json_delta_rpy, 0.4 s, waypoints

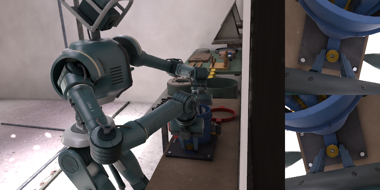R 411 -106 35, 1 35 -94, 100 -2 0, 34. L 411 115 35, 0 -34 -94, -100 1 0, 34. Base. Camera 585 -1039 540, -33 90 -30, 94 32 -8

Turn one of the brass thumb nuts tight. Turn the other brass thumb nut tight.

{"right": {"position": {"x": 1.4, "y": 1.6, "z": 0.2}, "rotation": {"roll": -0.1, "pitch": -0.5, "yaw": 48.6}}, "left": {"position": {"x": -0.4, "y": -0.9, "z": 1.0}, "rotation": {"roll": -0.5, "pitch": 0.0, "yaw": 48.5}}, "base": {"forward": -0.2, "left": 0.1, "turn_left": 0.0}}
